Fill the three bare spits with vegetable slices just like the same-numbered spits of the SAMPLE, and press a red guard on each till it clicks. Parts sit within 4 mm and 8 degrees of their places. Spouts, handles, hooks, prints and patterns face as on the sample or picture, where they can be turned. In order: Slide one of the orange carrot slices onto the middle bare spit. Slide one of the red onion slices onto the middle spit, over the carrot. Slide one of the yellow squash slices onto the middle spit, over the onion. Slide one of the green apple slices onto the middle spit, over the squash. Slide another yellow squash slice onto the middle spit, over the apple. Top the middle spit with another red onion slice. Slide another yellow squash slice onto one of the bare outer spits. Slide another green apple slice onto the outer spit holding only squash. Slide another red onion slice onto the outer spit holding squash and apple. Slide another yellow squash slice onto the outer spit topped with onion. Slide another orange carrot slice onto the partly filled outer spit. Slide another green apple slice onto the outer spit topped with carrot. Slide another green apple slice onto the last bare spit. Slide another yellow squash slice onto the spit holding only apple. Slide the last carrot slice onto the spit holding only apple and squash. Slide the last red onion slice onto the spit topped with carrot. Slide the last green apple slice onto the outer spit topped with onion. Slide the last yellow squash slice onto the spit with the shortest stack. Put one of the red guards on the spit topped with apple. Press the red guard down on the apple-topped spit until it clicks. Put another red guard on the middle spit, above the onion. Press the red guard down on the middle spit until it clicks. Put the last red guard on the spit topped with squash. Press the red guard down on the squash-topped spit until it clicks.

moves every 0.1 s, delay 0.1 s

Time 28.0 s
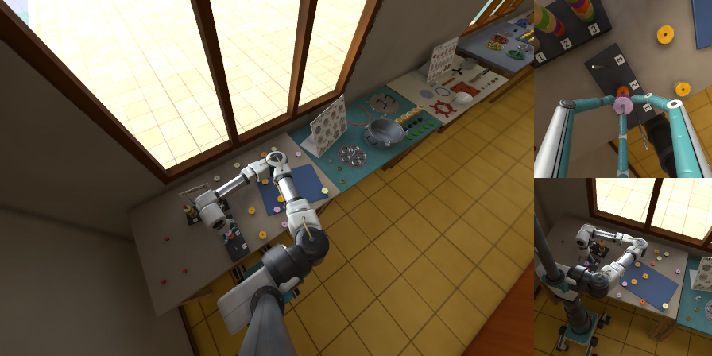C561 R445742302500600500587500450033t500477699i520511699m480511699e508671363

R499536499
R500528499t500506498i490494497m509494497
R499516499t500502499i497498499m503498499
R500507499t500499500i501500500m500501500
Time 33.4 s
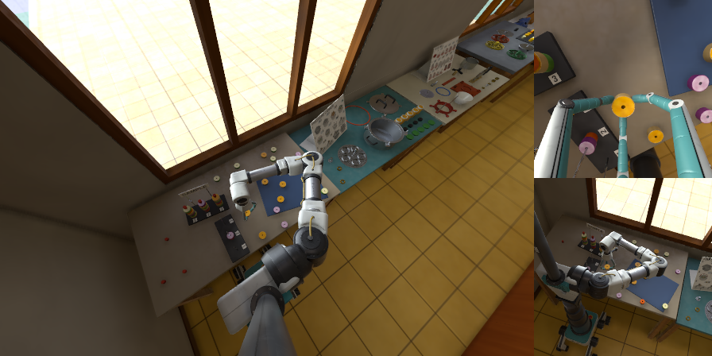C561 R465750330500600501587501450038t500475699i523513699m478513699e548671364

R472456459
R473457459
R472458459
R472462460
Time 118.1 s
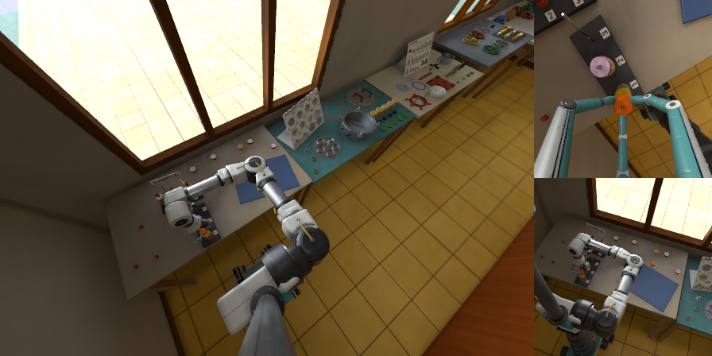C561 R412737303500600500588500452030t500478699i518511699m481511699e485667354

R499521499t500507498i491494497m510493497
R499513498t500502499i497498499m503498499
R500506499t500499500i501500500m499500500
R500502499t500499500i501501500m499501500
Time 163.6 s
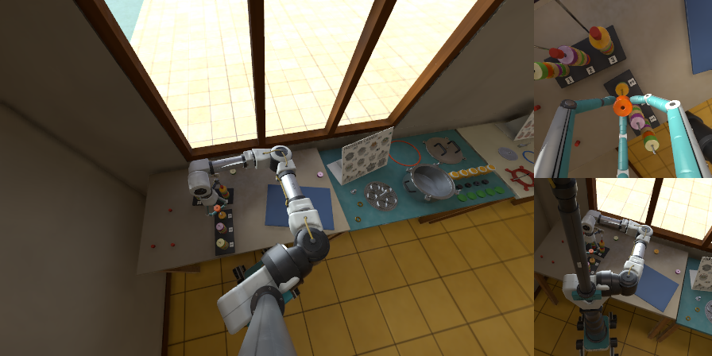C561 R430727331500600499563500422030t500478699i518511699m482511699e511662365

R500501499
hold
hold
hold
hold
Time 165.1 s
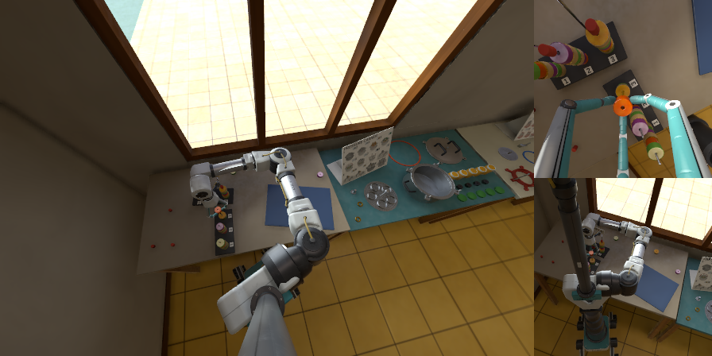C561 R429735331500600500563500422030t500478699i518511699m482511699e511665364

R500547499
R500544498
R500535498t500507498i490494497m509495497
R500521499t500502499i497498499m503498499
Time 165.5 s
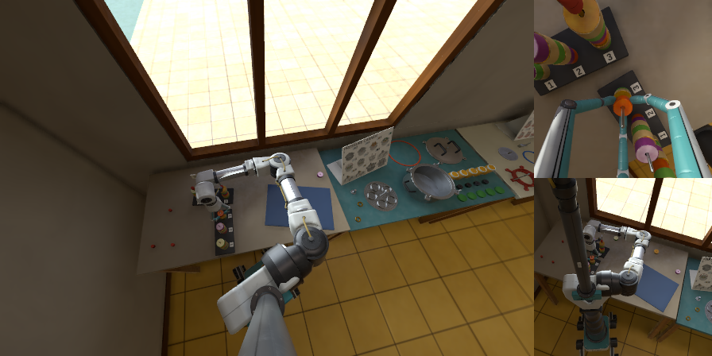C561 R429751331500600500563500422030t500478699i518511699m482511699e512673363

R499510499t500499500i501500500m499500500
R499502499t500499500i501501500m499501500
Rt500498500i501501500m499501500
Ri501501500m499501500
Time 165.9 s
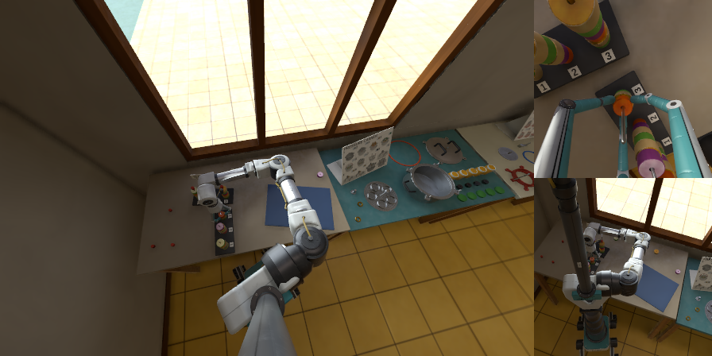C561 R429755331500600500563500422034t500476699i520512699m480512699e512676362

hold
Ri501501500m498501500
R500497498t500497500i503502500m497502500
R500485498t500492500i508504500m492504500
R500470499i507504500
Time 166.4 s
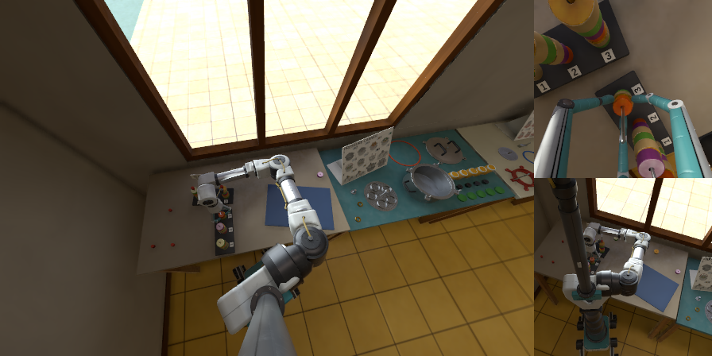C561 R429755331500600500563500422041t500473699i523514699m477514699e512676362

R500451499t500495500
R502441500
R513442505
R528453511
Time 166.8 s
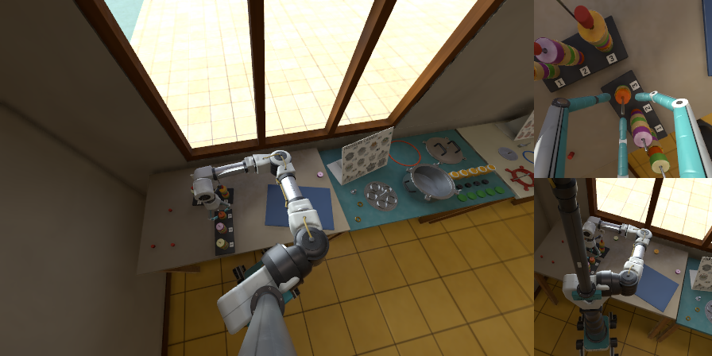C561 R430738331500600500563501422054t500466699i529517699m471517699e512669364

R544473519
R554490524
R560503526
R561508527
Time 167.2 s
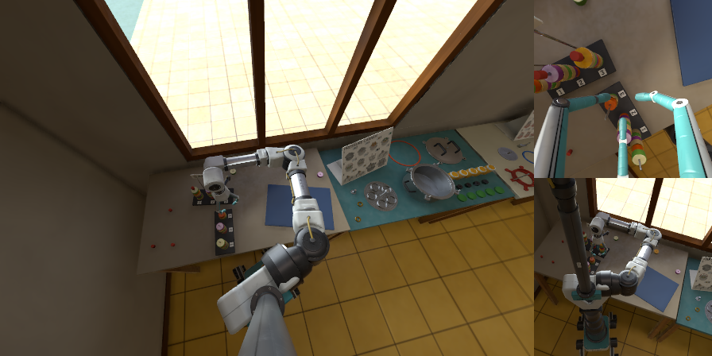C561 R445729338499600500563501422054t500466699i529517699m471517699e526663367

R561510526
R561509526e572496489
R561509526e570495484
R561509526e569493480
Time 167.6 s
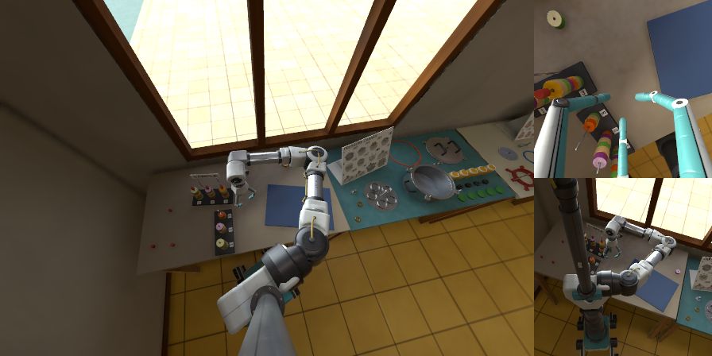C561 R466733348499600500563501422054t500466699i529517699m471517699e550663365

R560509527
R560509527
R560509527
R561509526
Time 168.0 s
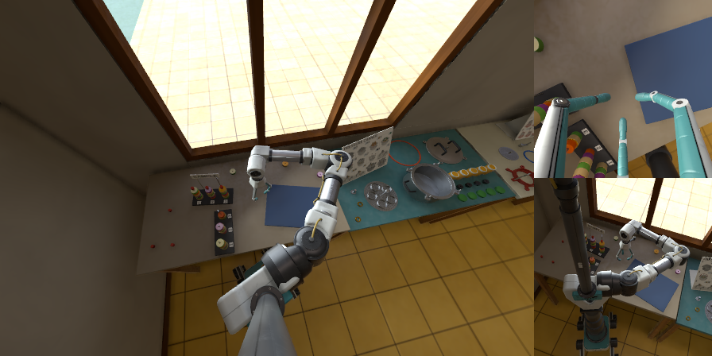C561 R487736358499600500563500422054t500466699i529517699m471517699e573661357

R561509527
R561509527
R560509527
R560509527
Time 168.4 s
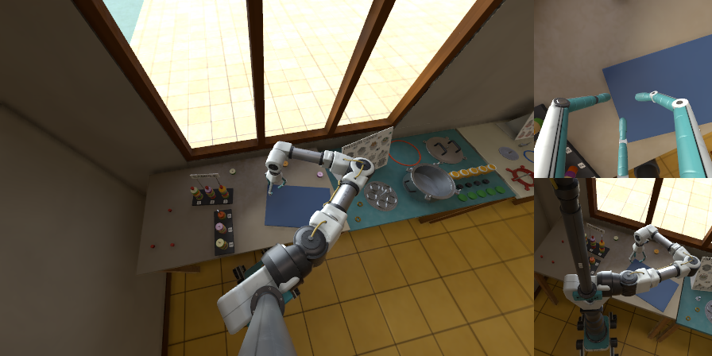C561 R509740368500600500563500422054t500466699i529517699m471517699e592658345

R560509527
R561509527
R561509526
R561508527
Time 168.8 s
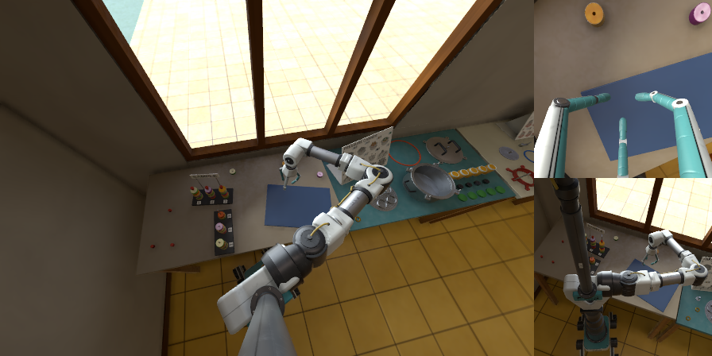C561 R530744378500600500563500422054t500466699i529517699m471517699e603654334

R560508527
R560508527
R561509526
R561509526
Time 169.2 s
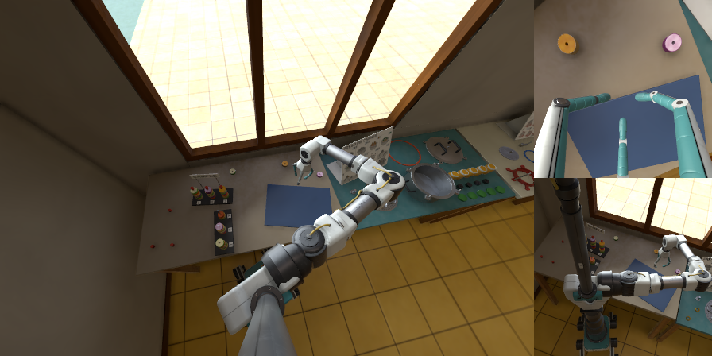C561 R551747388500600500563500422054t500466699i529517699m471517699e610651325

R561509527
R560509527
R558509526e501504500
R554509524e499506504
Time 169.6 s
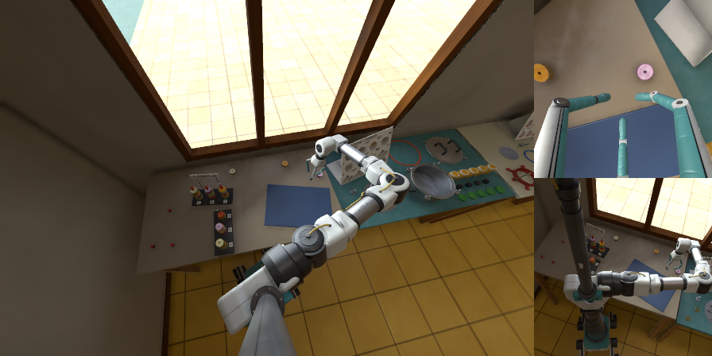C561 R573751398500600500563500422054t500466699i529517699m471517699e612649322

R544510519e497507506
R532510514
R517511507
R507510502
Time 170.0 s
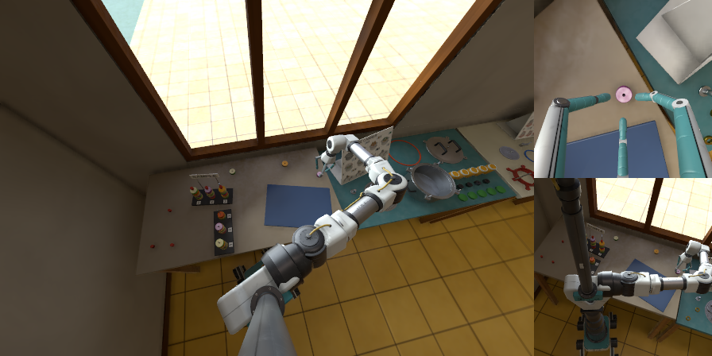C561 R588755404500600500563500422054t500466699i529517699m471517699e611650323

R501507499
R499504498
R499502498
R499500498
